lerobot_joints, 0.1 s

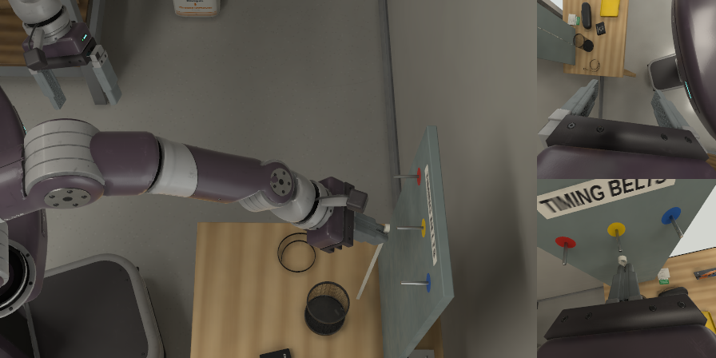R joints 9 13 43 72 107 -11 81, 632 -325 421, 70 -30 -65, -39 -92 0, 1. L joints -16 -14 5 143 38 38 49, 272 41 445, 12 -43 -89, -86 40 -31, 94. Torso joints 865. Camera 332 -672 1488, 15 41 -90, 95 -32 1
{"right_j1.pos": 9.4, "right_j2.pos": 12.6, "right_j3.pos": 43.0, "right_j4.pos": 72.2, "right_j5.pos": 107.1, "right_j6.pos": -11.0, "right_j7.pos": 81.2, "right_grip.pos": 1, "left_j1.pos": -15.7, "left_j2.pos": -14.2, "left_j3.pos": 4.6, "left_j4.pos": 142.7, "left_j5.pos": 38.0, "left_j6.pos": 38.4, "left_j7.pos": 49.0, "left_grip.pos": 100, "t1.pos": 865.1}

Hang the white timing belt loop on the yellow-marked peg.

{"right_j1.pos": 9.5, "right_j2.pos": 16.2, "right_j3.pos": 39.0, "right_j4.pos": 72.1, "right_j5.pos": 109.0, "right_j6.pos": -11.0, "right_j7.pos": 79.2, "right_grip.pos": 0, "left_j1.pos": -15.7, "left_j2.pos": -14.2, "left_j3.pos": 4.6, "left_j4.pos": 142.7, "left_j5.pos": 38.0, "left_j6.pos": 38.4, "left_j7.pos": 49.0, "left_grip.pos": 100, "t1.pos": 865.1}
